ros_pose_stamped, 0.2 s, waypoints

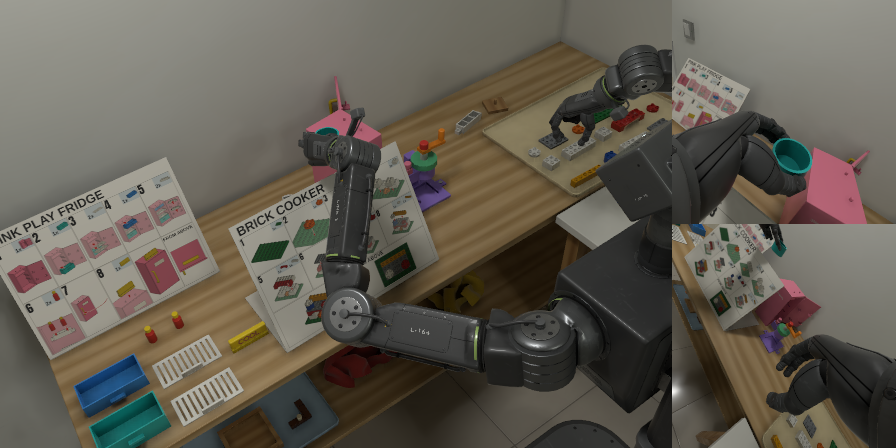R 405 -201 303, 0 0 -100, 90 43 0, 30, tips 12 18 104, 20 60 105, 5 61 105, -8 34 55, -18 33 50. L 703 201 327, 62 -58 -53, -68 -73 0, 47, tips 13 -8 105, 20 -68 105, 6 -68 105, -8 -35 47, -18 -35 43. Base. Camera -292 710 1178, 63 -32 -70, -54 -84 -10
right_pose: {position: {x: 0.4049, y: -0.2009, z: 0.3028}, orientation: {x: 0.535, y: 0.845, z: -0.002, w: 0.001}}
right_gripper: {position: 0.0297}
right_thumb: {thumb_x: 0.0125, thumb_y: 0.0181, thumb_z: 0.1043}
right_index: {index_x: 0.0197, index_y: 0.0603, index_z: 0.1054}
right_middle: {middle_x: 0.0049, middle_y: 0.0605, middle_z: 0.1054}
right_ring: {ring_x: -0.0080, ring_y: 0.0338, ring_z: 0.0550}
right_little: {little_x: -0.0177, little_y: 0.0326, little_z: 0.0499}
left_pose: {position: {x: 0.7028, y: 0.2013, z: 0.3275}, orientation: {x: 0.814, y: -0.320, z: 0.451, w: 0.176}}
left_gripper: {position: 0.0469}
left_thumb: {thumb_x: 0.0131, thumb_y: -0.0082, thumb_z: 0.1046}
left_index: {index_x: 0.0201, index_y: -0.0677, index_z: 0.1054}
left_middle: {middle_x: 0.0055, middle_y: -0.0679, middle_z: 0.1054}
left_ring: {ring_x: -0.0084, ring_y: -0.0350, ring_z: 0.0471}
left_little: {little_x: -0.0183, little_y: -0.0347, little_z: 0.0429}
base: {forward: 0.0000, left: 0.0000, turn_left: 0.000}

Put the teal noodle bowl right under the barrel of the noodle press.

right_pose: {position: {x: 0.4048, y: -0.2011, z: 0.3027}, orientation: {x: 0.535, y: 0.845, z: -0.002, w: 0.001}}
right_gripper: {position: 0.0302}
right_thumb: {thumb_x: 0.0125, thumb_y: 0.0181, thumb_z: 0.1047}
right_index: {index_x: 0.0196, index_y: 0.0608, index_z: 0.1053}
right_ring: {ring_x: -0.0080, ring_y: 0.0338, ring_z: 0.0551}
right_little: {little_x: -0.0175, little_y: 0.0326, little_z: 0.0500}
left_pose: {position: {x: 0.6930, y: 0.1888, z: 0.3313}, orientation: {x: 0.807, y: -0.339, z: 0.447, w: 0.186}}
left_gripper: {position: 0.0320}
left_thumb: {thumb_x: 0.0138, thumb_y: -0.0180, thumb_z: 0.1038}
left_index: {index_x: 0.0199, index_y: -0.0628, index_z: 0.1053}
left_middle: {middle_x: 0.0054, middle_y: -0.0635, middle_z: 0.1046}
left_ring: {ring_x: -0.0086, ring_y: -0.0348, ring_z: 0.0472}
left_little: {little_x: -0.0179, little_y: -0.0348, little_z: 0.0429}
base: {forward: 0.0000, left: -0.0001, turn_left: 0.000}
